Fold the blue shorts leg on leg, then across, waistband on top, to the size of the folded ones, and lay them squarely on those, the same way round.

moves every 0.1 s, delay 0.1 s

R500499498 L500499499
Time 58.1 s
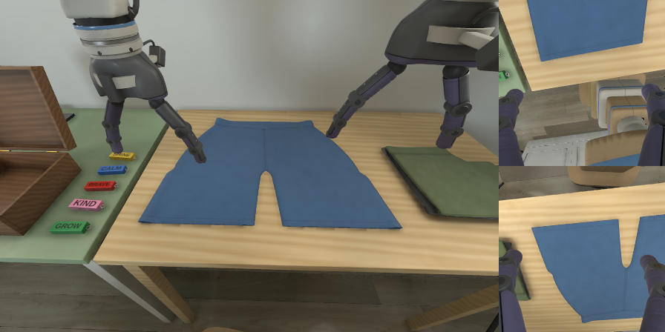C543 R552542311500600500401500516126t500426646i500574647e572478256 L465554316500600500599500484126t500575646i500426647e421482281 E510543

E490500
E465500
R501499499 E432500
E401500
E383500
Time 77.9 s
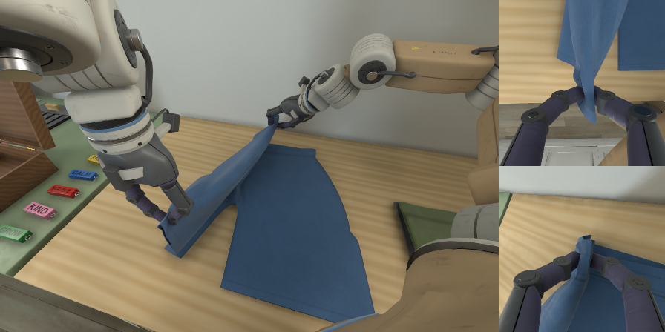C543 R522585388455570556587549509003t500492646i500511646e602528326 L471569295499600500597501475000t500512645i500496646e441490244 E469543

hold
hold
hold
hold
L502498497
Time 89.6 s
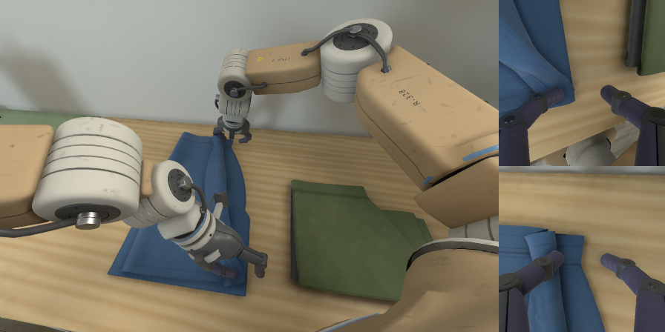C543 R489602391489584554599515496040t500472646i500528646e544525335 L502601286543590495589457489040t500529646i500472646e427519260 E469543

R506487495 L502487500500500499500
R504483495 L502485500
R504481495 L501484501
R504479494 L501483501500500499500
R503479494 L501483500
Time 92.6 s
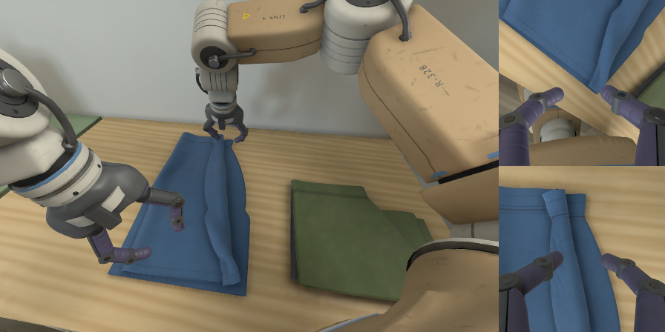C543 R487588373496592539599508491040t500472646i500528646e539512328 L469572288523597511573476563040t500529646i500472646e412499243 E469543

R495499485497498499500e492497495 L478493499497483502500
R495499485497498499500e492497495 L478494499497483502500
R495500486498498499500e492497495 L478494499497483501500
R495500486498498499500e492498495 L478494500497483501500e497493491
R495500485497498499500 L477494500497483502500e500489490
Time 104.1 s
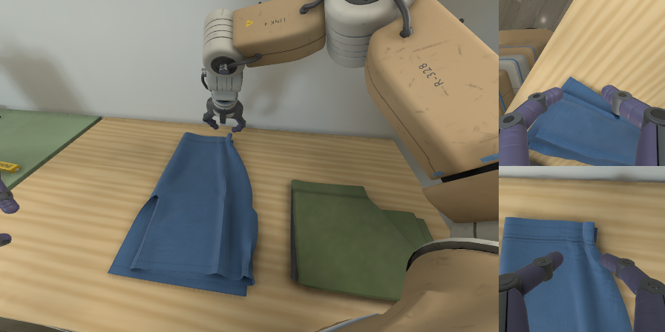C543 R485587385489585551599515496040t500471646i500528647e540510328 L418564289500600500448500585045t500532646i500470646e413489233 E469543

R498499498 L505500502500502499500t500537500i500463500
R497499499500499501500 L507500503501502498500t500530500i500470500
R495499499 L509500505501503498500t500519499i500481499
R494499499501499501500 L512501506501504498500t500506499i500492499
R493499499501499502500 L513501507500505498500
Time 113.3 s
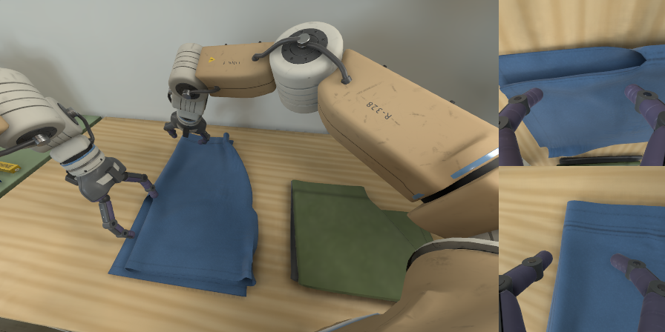C543 R454596383470582549594533502064t500459646i500540647e524526325 L442600317530595496512500599088t500555646i500450647e424519259 E469543

R505493489490511501500 L499491497500492501500t500492500i500505500
R505494488489511501500 L498492497500491501500t500492500i500503500
R506495487489510501500 L497492497500491501500t500499500
R506495485489511501500 L496493496500491500500t500491499i500522496
R507495484489511501500 L496493496500491501500t500499500i500501500
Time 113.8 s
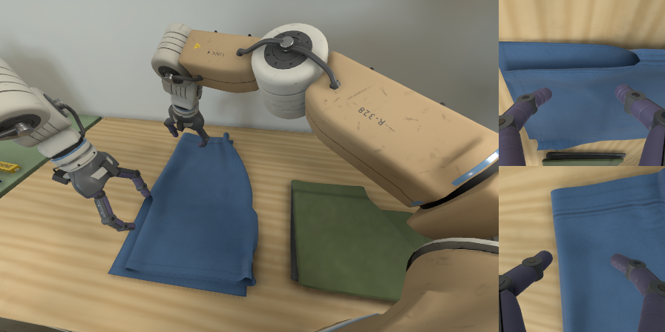C543 R456593378477590537592533478064t500459646i500540647e518526321 L441595317530596500498500600069t500545646i500459647e421515256 E469543

R506495482489511501500 L495494496500491501500t500499500i500499500
R507496481489511501500 L494494496500492501500t500500501i500490501
R508497479489511501500e498497497 L493495496500492500500t500499500
R508497478489511501500e505492503 L493495496499491500500t500498500
R510497477489511501500e507493506 L492496496499491501500
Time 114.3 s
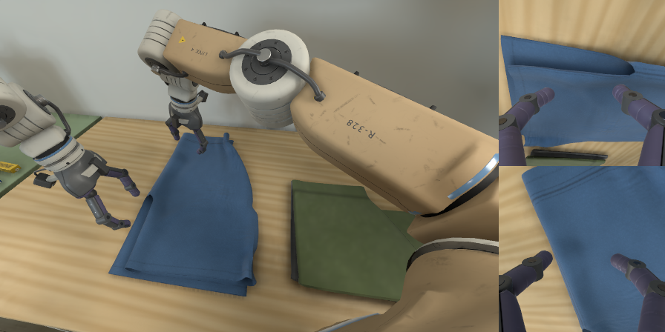C543 R459592370481595523584528454064t500459646i500540647e513525316 L438593316528596505483500599064t500542646i500461646e417513254 E469543

R509498476489511501500e508493506 L492496495500491501500
R509498475489510501500e510494508 L491496495500491501500
R509498473488510501500e513493509 L489496494500491501500
R509499473488511501500e515494510 L489497494500492501500
R509499471489511501500e517495511 L489497494500491501500
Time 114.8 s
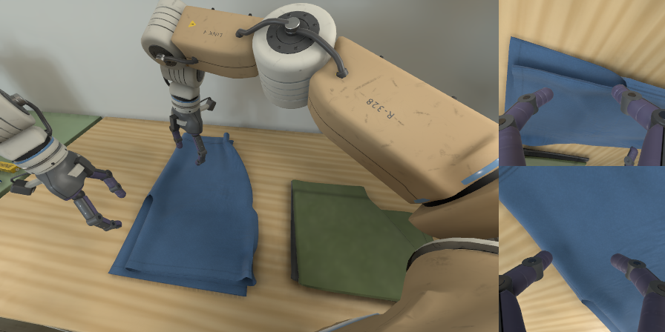C543 R462591358482598507573518434064t500459646i500540647e519520320 L433591314526596509466500594064t500541646i500460646e411512250 E469543

R508499471489510501500e517497511 L489498495500491500500
R508498473490509501500e516499510 L489498495500492500500
R507498476491508501500e514499508 L490499495500494501500
R506499479492507501500e512498506 L492499495500495501500
R505499482494506501500e509498504 L493498496500495500500
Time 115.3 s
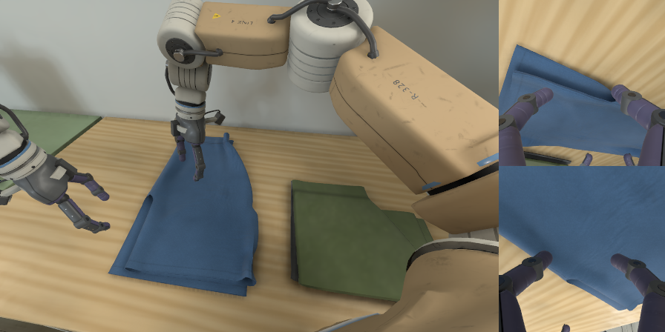C543 R465591344480598493559506419064t500459646i500540647e529517326 L427591312523596512453500588064t500541646i500460646e406511247 E469543

R504499485495504500500e506500503 L494498497500496500500
R503499489496503500500 L496499497
R502499493 L498499498500499500500
R502500496
hold
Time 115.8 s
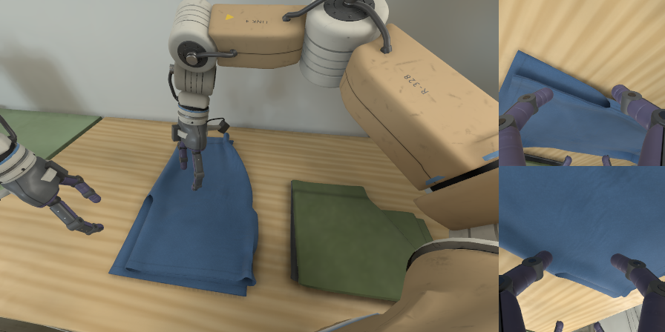C543 R467591338478597487553500415064t500459646i500540647e534517328 L424591311522597514448500585064t500541646i500460646e404511245 E469543

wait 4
R501499499 L501499499
hold
hold
hold
B500504494
B501510482
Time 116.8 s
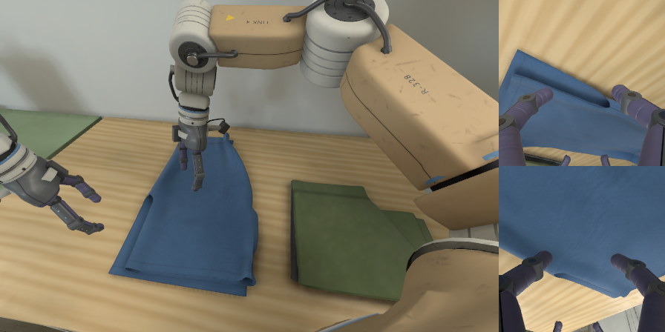C543 R467591337478597487553500415064t500459646i500540647e534517328 L424591311522597514448500585064t500541646i500460646e404511245 E469543

B502517469
B503523457
R500499498 B503529448
B504534438
B505539430
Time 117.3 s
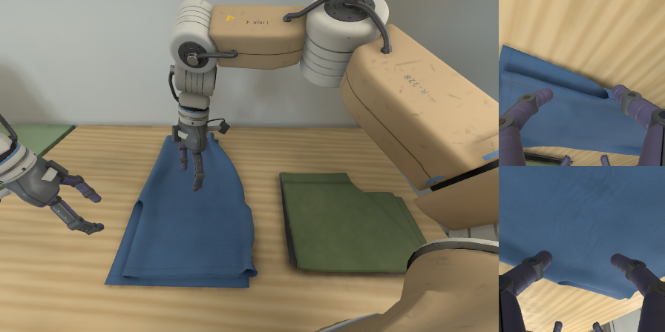C543 R467591337478597487553500415064t500459646i500540647e533517330 L424591311522597513448500585064t500541646i500460646e405511244 E469543

B506541426
B506542423
B506542423
B506543422
B506540428
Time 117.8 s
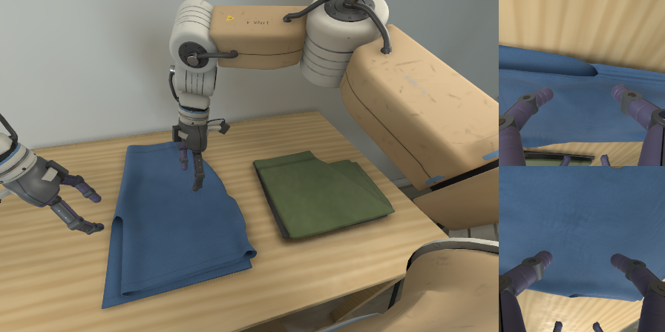C543 R467591338478597487553500415064t500459646i500540647e533517330 L424591311522597513448500585064t500541646i500460646e405511244 E469543

B506537433
L501499499 B504532442
B503527452
B502521462
B502514475
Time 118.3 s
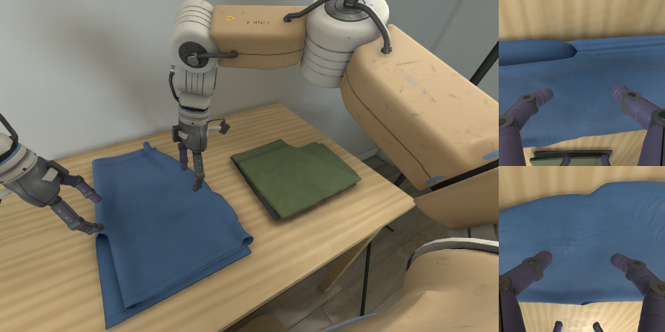C543 R467591337478597487553500415064t500459646i500540647e534517329 L424591311522597514448500585064t500541646i500460646e405511245 E469543

B501507488
hold
hold
hold
hold
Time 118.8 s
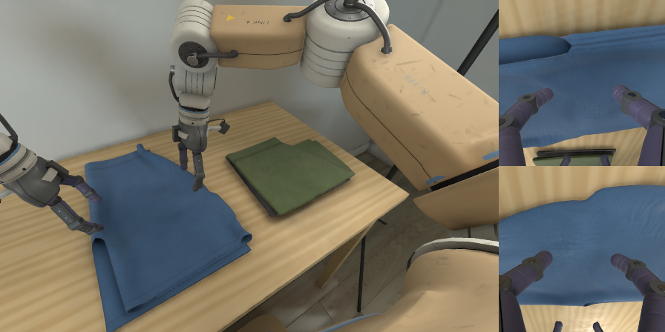C543 R467591337478597487553500415064t500459646i500540647e534517328 L424591311522597514448500585064t500541646i500460646e404511245 E469543

hold
E514502
E541507
E574513
E598518
E604519
